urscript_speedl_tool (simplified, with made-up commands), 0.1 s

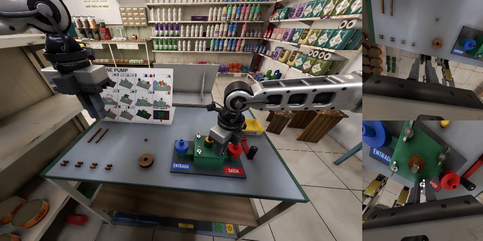R 138 345 267, 0 100 0, 77 0 64, 13. L -230 189 275, 0 100 1, 100 0 -8, 16. Base. Head -3 38. Camera 452, 0 62 79, 100 0 0

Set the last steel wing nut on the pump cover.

right: speedl(in_tool([0.003, -0.004, 0.002, 0.00, 0.00, 0.00]), a=5)
right: rq_move(199)
left: speedl(in_tool([0.000, 0.000, 0.000, 0.00, 0.00, 0.00]), a=5)
left: rq_move(218)
set_base([0.000, 0.000, 0.00])
set_head([0.00, 0.00])
